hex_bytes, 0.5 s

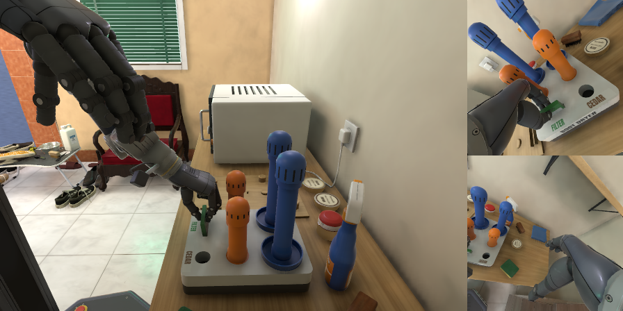R -146 76 249, 0 100 0, 97 0 -25, 96, tips 15 -12 123, 21 106 124, 4 106 125, -13 107 122, -28 104 102. L -72 392 489, 10 99 3, -100 10 0, 4, tips 14 -35 124, 21 -55 125, 5 -54 125, -10 -43 56, -22 -42 51. Base. Camera 488, 0 43 90, 100 0 0

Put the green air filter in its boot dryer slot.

8008008008008008000008008008008008008008008008008008008008008008007DB7D989373E8B87F3FFF800800800800800800800800800800800800800800800800800800
